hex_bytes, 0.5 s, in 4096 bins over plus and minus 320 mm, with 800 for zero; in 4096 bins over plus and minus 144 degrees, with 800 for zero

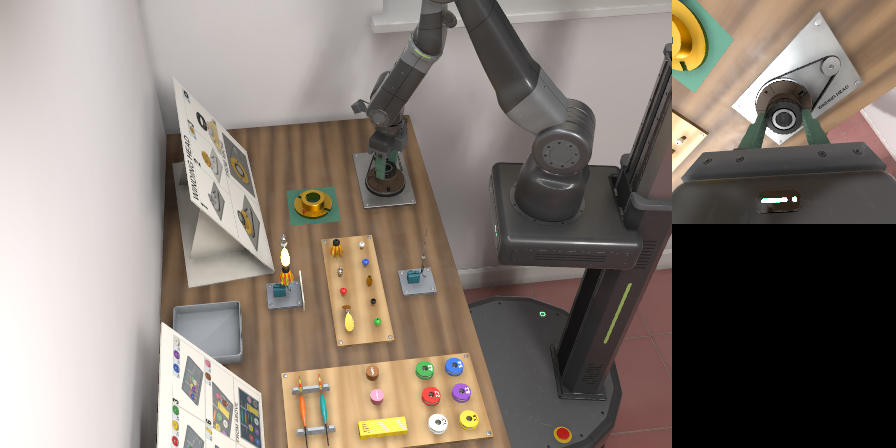R 121 1274 1409, 1 100 0, 51 0 86, 51. Camera 1341, 0 72 69, 100 0 0

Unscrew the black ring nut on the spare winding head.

7FC80280480180085E70C
